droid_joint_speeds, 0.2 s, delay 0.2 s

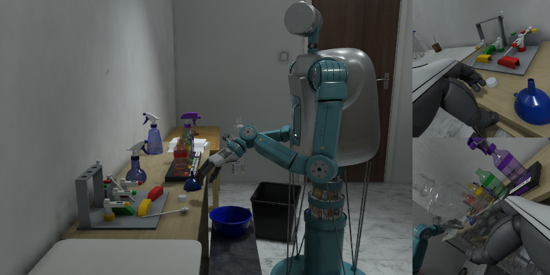R joints 0 19 16 80 114 -89 -9, 356 -231 823, -28 96 7, 96 28 -3, 39, tips 14 16 123, 20 75 125, 4 66 128. L joints 8 12 -24 119 -35 -83 86, 489 233 803, 45 -6 -89, -52 -83 -21, 54, tips 15 -13 125, 23 -83 126, 6 -81 126. Torso joints 268. Base. Camera 401 1464 1225, 7 -98 -21, -100 -7 -2

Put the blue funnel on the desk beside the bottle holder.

[0.00, 0.00, 0.00, 0.00, 0.00, 0.00, 0.00, 0.74, 0.000, 0.000, 0.000, 0.000, 0.000, 0.000, 0.000, 0.000, 0.000, 0.67, 0.08, 0.22, -0.74, 0.66, -0.20, -0.73, 0.51, 0.000, -0.011, -0.005, 0.000, 0.009, -0.005, 0.000, 0.005, -0.005, 0.001, 0.000, 0.000, 0.00]
